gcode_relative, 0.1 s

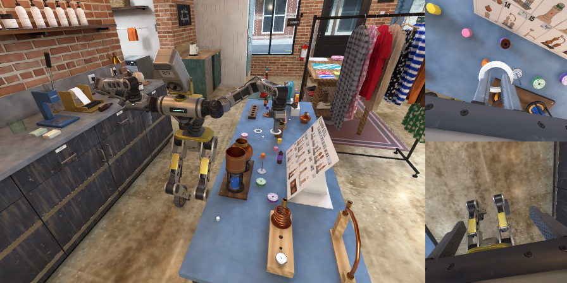R 315 -134 281, 0 0 -100, 0 -100 0, 110. L 134 584 213, 0 0 -100, 98 19 0, 18. Base. Camera 1185 549 751, -82 -26 -51, -28 96 -4

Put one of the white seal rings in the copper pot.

T2 G91 G1 X0.0 Y0.0 Z0.0 A0.0 B0.0 C0.0 S20.1
M100 (base) 19.7 0.3 -0.3
